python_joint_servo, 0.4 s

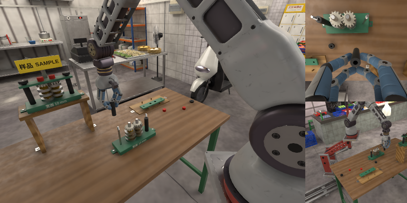R joints 38 39 94 -1 46 -80, 729 -372 168, 0 -1 -100, 74 68 -1, 14, tips 19 -15 146, 18 15 146, -18 6 143, -18 -6 143. Torso joints 460. Base. Camera 501 223 516, 5 -87 -49, -100 -5 -2
arm.servo_j([0.664, 0.673, 1.647, -0.013, 0.810, -1.400])
arm.gripper.move(0.014)
arm.move_thumb(0.019, -0.015, 0.146)
arm.move_index(0.018, 0.015, 0.146)
arm.move_middle(-0.018, 0.006, 0.143)
arm.move_ring(-0.018, -0.006, 0.143)
torso.move(0.460)
base.move(0.000, 0.000, 0.000)

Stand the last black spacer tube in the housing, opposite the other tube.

arm.servo_j([0.590, 0.570, 1.797, -0.006, 0.766, -2.139])
arm.gripper.move(0.000)
arm.move_thumb(0.018, -0.005, 0.142)
arm.move_index(0.018, 0.001, 0.140)
arm.move_middle(-0.018, 0.002, 0.141)
arm.move_ring(-0.018, -0.002, 0.141)
